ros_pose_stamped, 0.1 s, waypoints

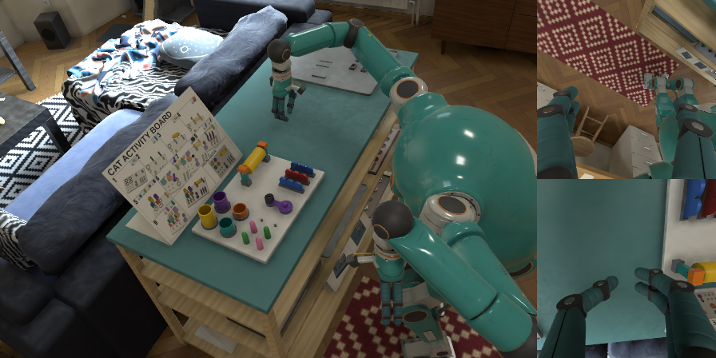R 478 -334 930, 2 3 -100, 50 86 4, 22, tips 0 -20 145, 12 19 147, -12 19 147. L 241 378 1007, 0 0 -100, 0 -100 0, 126, tips 0 75 145, 12 -74 147, -12 -74 147. Base. Camera 342 900 1923, 13 -68 -72, -99 -4 -14
right_pose: {position: {x: 0.4781, y: -0.3345, z: 0.9303}, orientation: {x: 0.259, y: 0.966, z: 0.016, w: 0.008}}
right_gripper: {position: 0.0220}
right_thumb: {thumb_x: 0.0000, thumb_y: -0.0201, thumb_z: 0.1453}
right_index: {index_x: 0.0115, index_y: 0.0191, index_z: 0.1467}
right_middle: {middle_x: -0.0115, middle_y: 0.0190, middle_z: 0.1468}
left_pose: {position: {x: 0.2411, y: 0.3778, z: 1.0074}, orientation: {x: 1.000, y: 0.000, z: 0.001, w: 0.001}}
left_gripper: {position: 0.1261}
left_thumb: {thumb_x: 0.0000, thumb_y: 0.0751, thumb_z: 0.1454}
left_index: {index_x: 0.0115, index_y: -0.0740, index_z: 0.1466}
left_middle: {middle_x: -0.0115, middle_y: -0.0740, middle_z: 0.1466}
base: {forward: 0.0000, left: 0.0000, turn_left: 0.000}

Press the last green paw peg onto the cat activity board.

right_pose: {position: {x: 0.4736, y: -0.3525, z: 0.9153}, orientation: {x: 0.259, y: 0.966, z: 0.014, w: 0.008}}
right_gripper: {position: 0.0231}
right_thumb: {thumb_x: 0.0000, thumb_y: -0.0203, thumb_z: 0.1454}
right_index: {index_x: 0.0115, index_y: 0.0197, index_z: 0.1465}
right_middle: {middle_x: -0.0115, middle_y: 0.0189, middle_z: 0.1459}
left_pose: {position: {x: 0.2411, y: 0.3777, z: 1.0066}, orientation: {x: 1.000, y: 0.000, z: 0.001, w: 0.000}}
base: {forward: 0.0000, left: 0.0003, turn_left: 0.000}
